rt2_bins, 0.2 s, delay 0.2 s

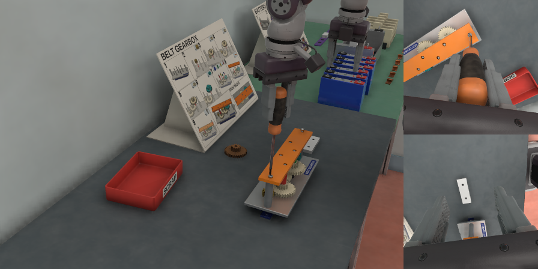R 342 -278 1081, 1 0 -100, -100 0 -1, 62. L 384 179 1116, 0 0 -100, 66 76 0, 30. Base. Camera 127 1055 1541, 38 -79 -47, -90 -45 2

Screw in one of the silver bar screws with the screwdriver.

0 128 128 128 128 128 128 87 128 128 128 128 128 216 199 128 128 128
